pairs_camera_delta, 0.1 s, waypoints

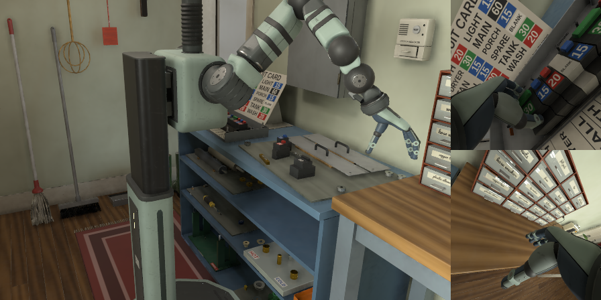R 403 4 953, -1 94 33, 98 8 -19, 81, tips 13 -10 103, 18 89 104, 3 90 105, -11 90 102. L -22 -193 2055, -2 94 35, -91 13 -39, 29, tips 13 -9 104, 13 -63 105, 5 -38 52, -9 -36 47. Base. Camera 566, 1 -94 -33

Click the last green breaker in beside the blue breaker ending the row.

R: position x=-1 y=-1 z=+0 rotation rx=+0.0 ry=-0.4 rz=-0.1 | L: position x=+0 y=-14 z=-5 rotation rx=-0.1 ry=+0.0 rz=+0.1 grip=+4 thumb thumb_x=+0 thumb_y=+4 thumb_z=-1 index index_x=+0 index_y=-5 index_z=+0 middle middle_x=+0 middle_y=+0 middle_z=+2 ring ring_x=+0 ring_y=+0 ring_z=+1 | base forward=+0 left=+0 turn_left=+0.0
